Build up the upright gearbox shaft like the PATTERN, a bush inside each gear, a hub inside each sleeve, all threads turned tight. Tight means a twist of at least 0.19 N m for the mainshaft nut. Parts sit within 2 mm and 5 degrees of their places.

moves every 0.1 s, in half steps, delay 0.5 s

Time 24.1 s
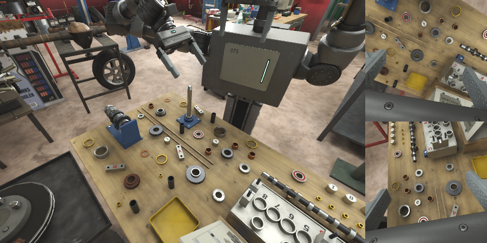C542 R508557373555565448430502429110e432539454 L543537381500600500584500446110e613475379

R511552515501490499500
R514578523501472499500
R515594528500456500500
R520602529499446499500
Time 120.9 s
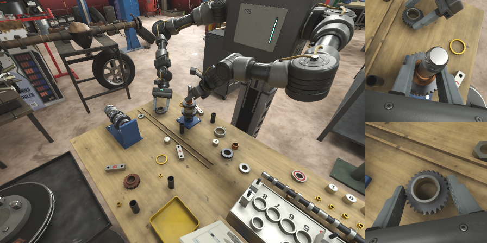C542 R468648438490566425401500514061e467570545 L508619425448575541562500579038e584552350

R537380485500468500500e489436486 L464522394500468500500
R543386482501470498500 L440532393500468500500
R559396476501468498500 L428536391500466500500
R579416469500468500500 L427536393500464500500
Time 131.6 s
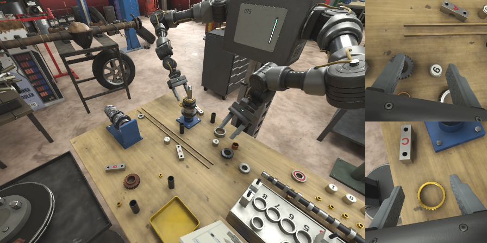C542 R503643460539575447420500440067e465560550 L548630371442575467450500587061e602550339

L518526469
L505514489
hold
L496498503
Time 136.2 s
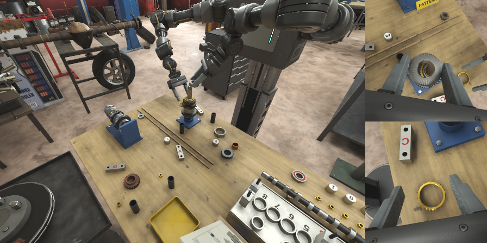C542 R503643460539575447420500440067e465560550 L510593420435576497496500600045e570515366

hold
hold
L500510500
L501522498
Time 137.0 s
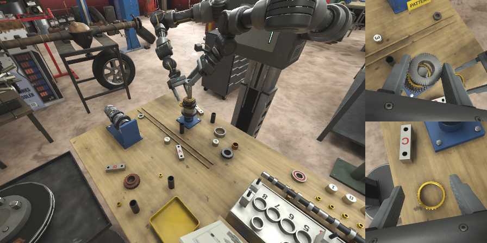C542 R503643460539575447420500440067e465560550 L507596424435576498497500600045e565517371

L502546501
L500562500
L500554500
L500534500
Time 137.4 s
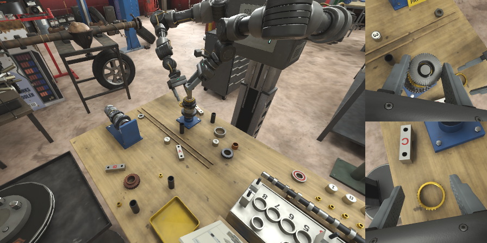C542 R503643460539575447420500440067e465560550 L507601424435576498497500600045e564522371

L501514503
hold
hold
hold
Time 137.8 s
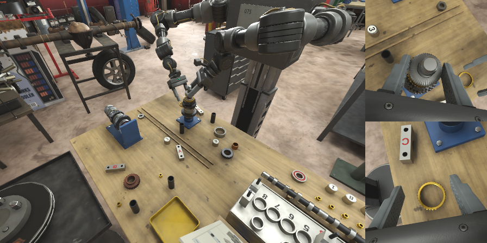C542 R503643460539575447420500440067e465560550 L507612424435576498497500600046e564531370

L500502500500500500513
hold
hold
L500500500
L503500499
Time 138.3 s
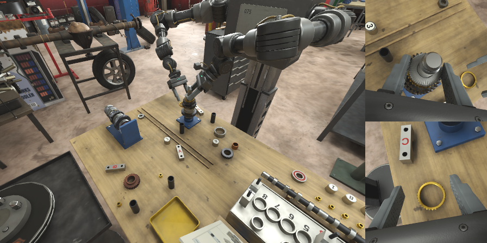C542 R503643460539575447420500440067e465560550 L507615424434575498497500600045e563535370

L506498501
L516494499500502500517
L530490502500506500500
L553492498500518500500
L576498487500534500500
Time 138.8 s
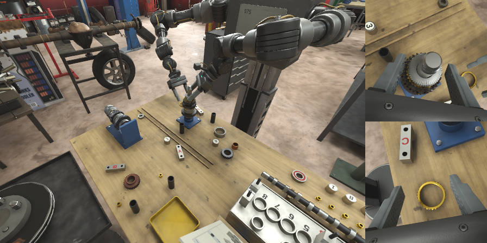C542 R503643460539575447420500440067e465560550 L507615424434575498497500600058e563535370

L582514472501546498500
L574534457503548499500e650584379
L566550446502550501500e666588391
L564556441502552501500e664576420
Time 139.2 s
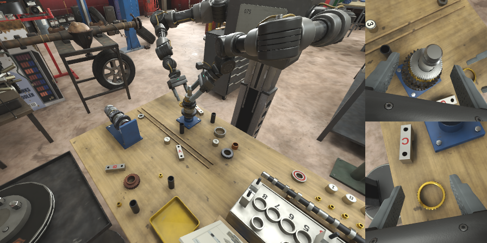C542 R503643460539575447420500440067e465560550 L510614424434575499499500600075e564534368

L562556440502554501500e648554443
L564556441502554501500e623532462
L563560442502550501500e592520478
L550560451502542501500e556518491
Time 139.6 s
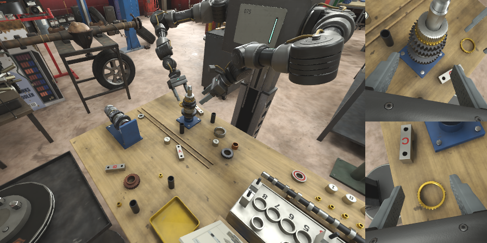C542 R503643460539575447420500440067e465560550 L526617419438576517527500596075e585544348

L532558467500530500500e523516498
L514550485500516500500
L505538496
L502520501
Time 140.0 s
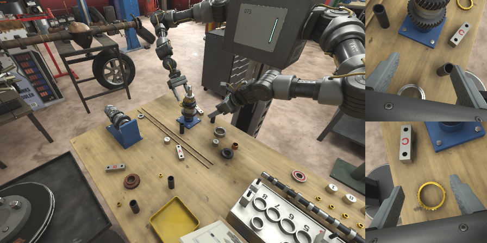C542 R503643460539575447420500440067e465560550 L539629407448576540561500579075e615555335

hold
hold
hold
L497522501
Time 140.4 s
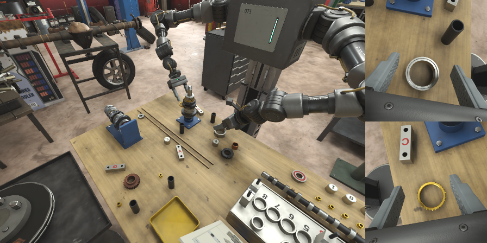C542 R503643460539575447420500440067e466560550 L547641399458575551577500564075e622559334

L497542501
L499548502
L500540500
L501524498
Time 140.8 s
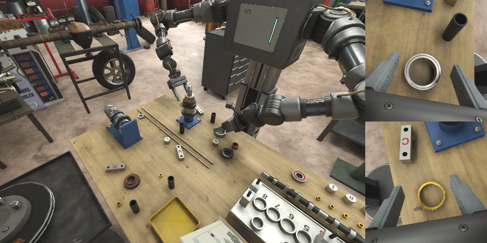C542 R503643460539575447420500440067e465560550 L547643399459575551577500563075e622561335

hold
L502502501
L501500503500500500473
hold
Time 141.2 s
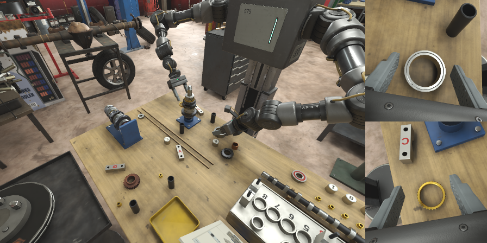C542 R503643460539575447420500440067e465560550 L547649400459575551577500563075e621565336

L500500500
hold
hold
hold
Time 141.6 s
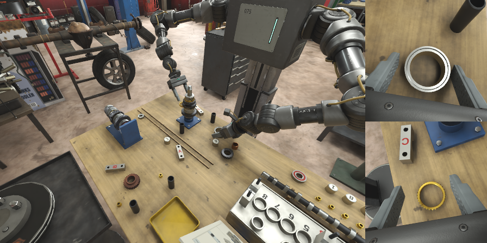C542 R503643460539575447420500440067e465560550 L546653399458575551577500564075e621567337

L500476500500502500500
L500448500
L494414504499508502500
L488392510500516500500e480424487
L479378514500520500500e466412492
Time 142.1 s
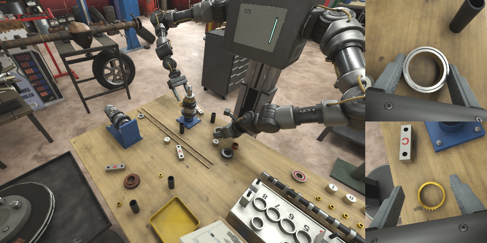C542 R503643460539575447420500440067e465560550 L547653400458575551577500563059e621567337

L475374519500522500500e462406496
L474376520500522500500
L471376521500522500500
L466378523500522500500
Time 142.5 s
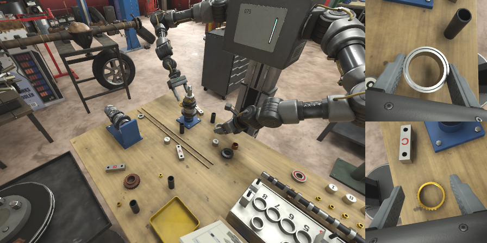C542 R503643460539575447420500440067e465560550 L546643400459575552579500562059e622561335

L460384529501522498500
L443402541501520498500
L424424551500520500500
L410458562500520500500
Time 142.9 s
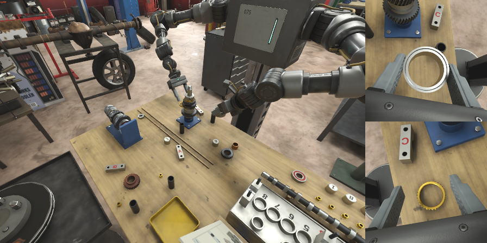C542 R503643460539575447420500440067e465560550 L542618403467576557587500549059e615543334

L404488565500520500500e388484569
L413508561501514503500e403498567
L431518548501508503500
L461528527
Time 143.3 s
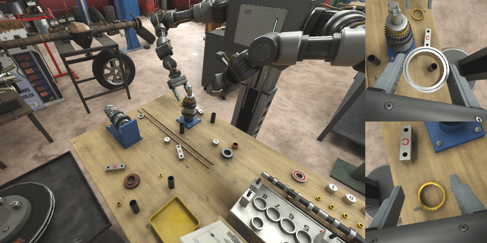C542 R503643460539575447420500440067e465560550 L533594409477576561594500535059e604527338

L485532508
L499524497499500502500
hold
hold
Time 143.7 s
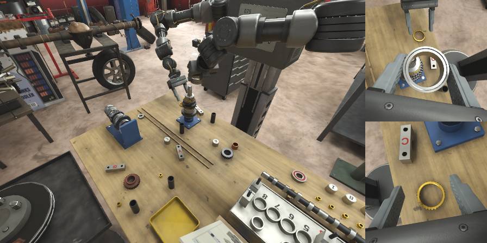C542 R503643460539575447420500440067e465560550 L516589421486576564597499523059e582523352

hold
R498522504 L501520503
R496542503 L502544501
R497548501 L501566498
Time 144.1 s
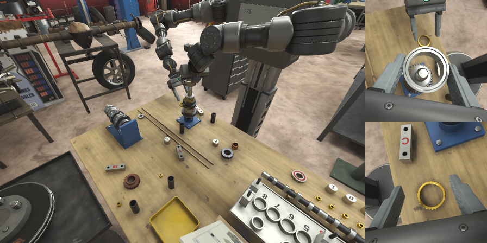C542 R503643460539575447420500440067e466560550 L508596426487575564598500520059e576527356

R498540499 L499570497
R500526500 L502556501
R502508501499500502473 L502532501
L502526501
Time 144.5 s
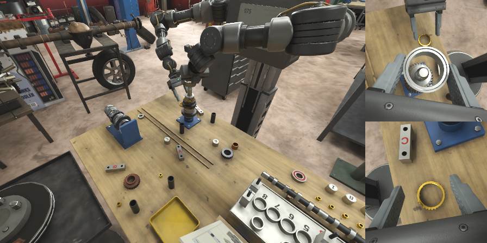C542 R503643460539575447420500440067e466560550 L508596426486576564598500520059e576527356

L502530501
L500522500
hold
hold
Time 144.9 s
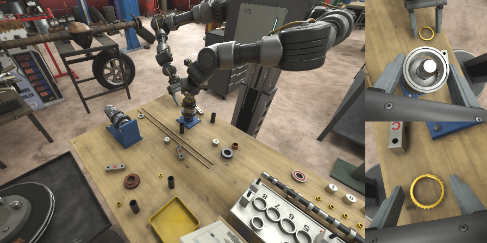C542 R503653460539575447420500440067e466565548 L509610426487576564598500520059e574536357

hold
hold
hold
hold
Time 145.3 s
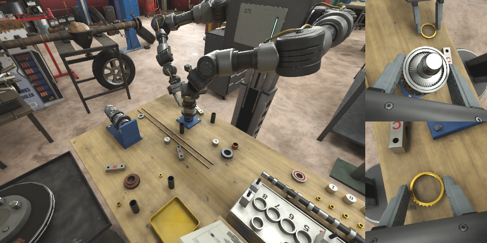C542 R503653460539575447420499440050e466565548 L509616426486576564598500520059e574540358

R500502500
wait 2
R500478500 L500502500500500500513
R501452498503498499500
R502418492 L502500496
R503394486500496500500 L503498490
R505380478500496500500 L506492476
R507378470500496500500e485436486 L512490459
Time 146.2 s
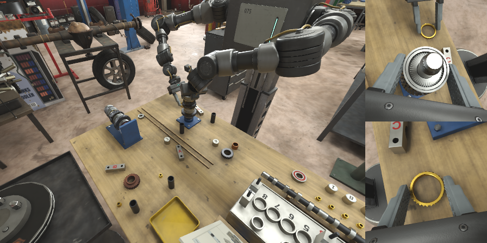C542 R503653460539575447420499440050e466565548 L509616426486576564598500520059e574540358

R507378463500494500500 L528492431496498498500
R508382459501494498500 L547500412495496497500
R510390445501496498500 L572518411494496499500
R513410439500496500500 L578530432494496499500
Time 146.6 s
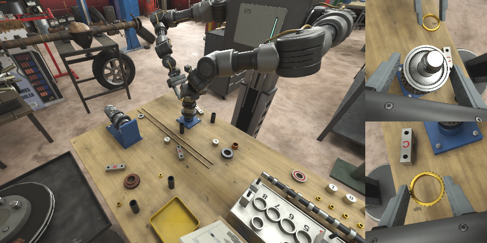C542 R503638459540576448421500439050e465557550 L509616425487576564598500520072e574540357

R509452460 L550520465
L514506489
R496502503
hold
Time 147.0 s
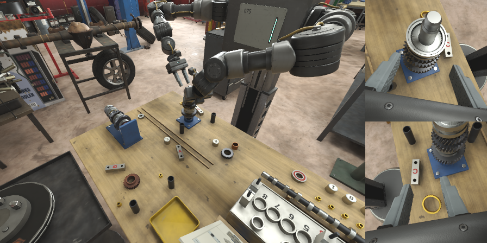C542 R504615453541576449422499437041e462545546 L513615415486577563598500521072e581536351

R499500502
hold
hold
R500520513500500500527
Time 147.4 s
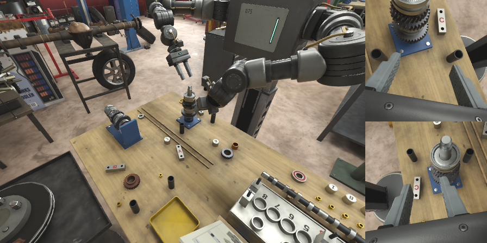C542 R506600443542576450424500435040e460539538 L525619402485578560597500524072e591537344

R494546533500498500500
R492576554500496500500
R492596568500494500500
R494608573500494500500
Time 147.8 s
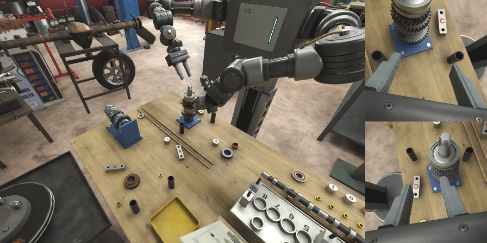C542 R505601444542575450424500435040e460539538 L524619403486579560597500523072e591537344

R493608571500494500500
R493602562e518536536
R494590546500496500500e511526522
R496568525
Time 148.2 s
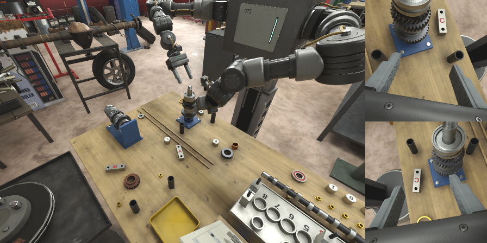C542 R505610450543576451425500434067e461544543 L524619403486579560597500523072e591537344

R500548509
R500526500
hold
hold
